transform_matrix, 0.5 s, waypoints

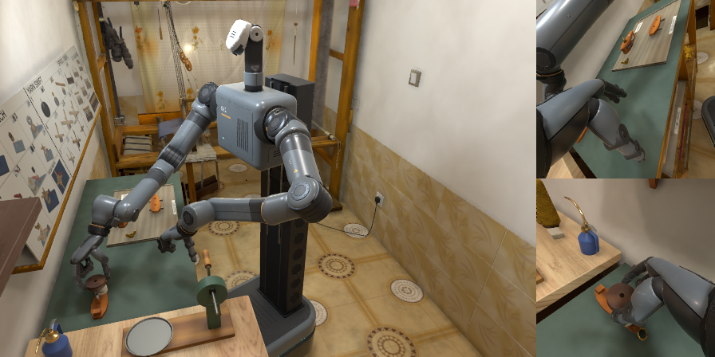R 673 44 78, -5 43 -90, 100 2 -4, 33, tips 18 12 124, 26 79 125, 6 45 64, -14 43 56. L 417 88 87, 0 1 -100, -43 90 0, 96, tips 16 13 121, 29 -106 123, 6 -107 124, -13 -40 67. Base. Camera 770 1007 872, -55 -69 -47, -79 61 2
right matrix: 0.004 0.999 -0.046 0.673 0.904 0.016 0.428 0.044 0.428 -0.043 -0.903 0.078; gripper: 0.033; thumb: 0.018 0.012 0.124; index: 0.026 0.079 0.125; middle: 0.006 0.045 0.064; ring: -0.014 0.043 0.056
left matrix: -0.904 -0.428 0.003 0.417 -0.428 0.904 0.005 0.088 -0.005 0.003 -1.000 0.087; gripper: 0.096; thumb: 0.016 0.013 0.121; index: 0.029 -0.106 0.123; middle: 0.006 -0.107 0.124; ring: -0.013 -0.040 0.067
base: 0.000 0.000 0.000

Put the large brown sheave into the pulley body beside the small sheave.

right matrix: 0.004 0.999 -0.046 0.680 0.904 0.016 0.427 0.068 0.427 -0.043 -0.903 0.067; gripper: 0.018; thumb: 0.021 0.033 0.121; index: 0.024 0.060 0.121; middle: 0.006 0.044 0.064; ring: -0.013 0.042 0.057
left matrix: -0.904 -0.428 0.003 0.417 -0.428 0.904 0.005 0.089 -0.005 0.003 -1.000 0.087; thumb: 0.017 0.013 0.121
